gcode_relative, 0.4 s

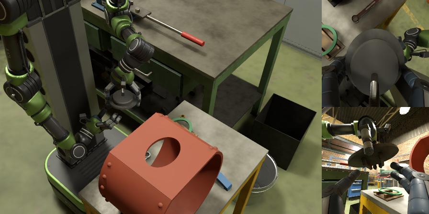R 216 -1 109, 47 66 58, 75 -65 12, 68, tips 0 -43 145, 12 42 146, -12 42 146. L 232 28 151, 14 -23 -96, -74 -67 5, 105, tips 0 61 145, 12 -61 147, -12 -61 147. Base. Camera 980 -627 1169, -44 52 -73, 76 65 1

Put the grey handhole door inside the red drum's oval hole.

T1 G91 G1 X9.9 Y14.3 Z13.9 A-0.4 B-1.1 C0.4 S68.1
T2 G91 G1 X0.0 Y0.0 Z0.0 A0.0 B0.0 C0.0 S90.1
